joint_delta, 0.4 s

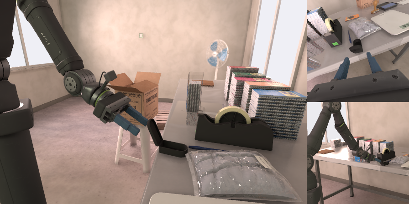R joints -36 43 105 0 -28 0, 540 377 62, 70 51 -50, 59 -81 0, 54. Camera 933 161 275, -79 53 -30, 55 83 0

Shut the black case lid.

R500685478499001501500
